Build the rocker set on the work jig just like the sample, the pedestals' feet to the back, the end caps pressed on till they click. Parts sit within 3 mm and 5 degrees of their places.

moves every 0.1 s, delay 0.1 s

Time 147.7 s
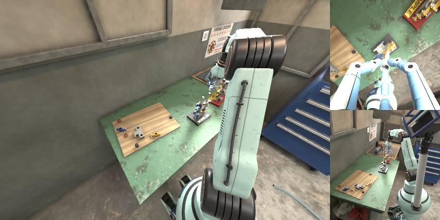C547 R578607409493599507584510446017t500484646i513508647m484509646e553530324 E463547

hold
hold
R500510500499500499500
R500519500499500498500
R500520500499500498500
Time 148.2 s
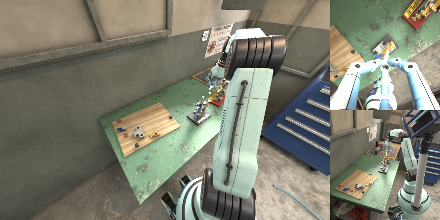C546 R579610409494600506584509446017t500484646i513508647m484509646e553531325 E463547

R500515499
R500507500
R500502500
hold
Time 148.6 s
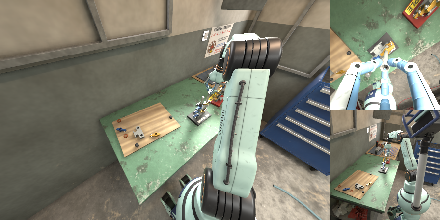C547 R579615409495600506584507446017t500484646i513508647m484509646e553531326 E463547

hold
R500514500
R500530500
R500538501
R500539500
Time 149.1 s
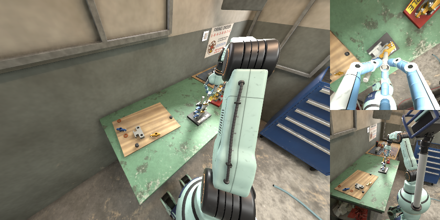C547 R579624409495600506584507446017t500484646i513508647m484509646e554534329 E463547

R500531499i491496496m510495495
R500519500i493497496m509496495
R500509500
hold
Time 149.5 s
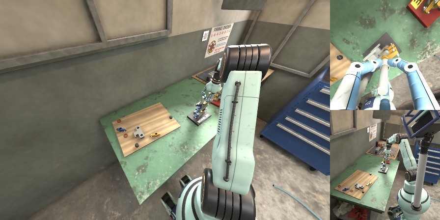C547 R579635409495600506584507446017t500484646i513508647m484509646e555536331 E463547

hold
Rt500503499i494498498m507497498
Rt500501499i498499499m502499499
Rt500499500i501500500m499500500
Rt500497500i503502500m497501500
Rt500495500i504503500m496502500
Rt500489500i510506500m491505500
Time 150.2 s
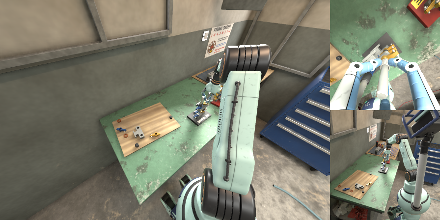C547 R579635409495600506584507446021t500482646i515508646m483510646e555537331 E463547

Rt500491500i508505500m494504500
Rm497502500
Rt500499500
hold
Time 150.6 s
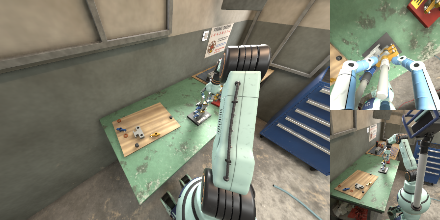C547 R579635409495600506584507446039t500472646i523513646m476514646e555537331 E463547

hold
hold
R500487500
R500472500
R500459499
